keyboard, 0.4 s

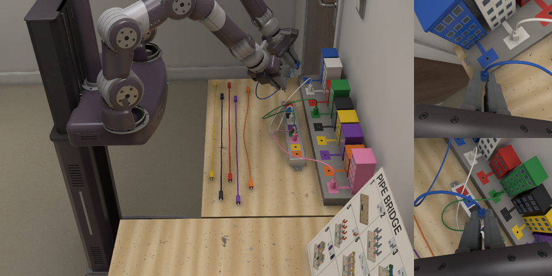R 192 887 1430, 56 78 27, 80 -43 -41, 11. L 273 954 1676, 55 84 0, -64 41 -65, 11. Base. Camera 1049, -3 61 79, 100 5 0

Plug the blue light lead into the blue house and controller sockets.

R> d19 f37 w26 i18 e6 j8 x11 L> d29 f5 s4 k21 q2 l2 x11
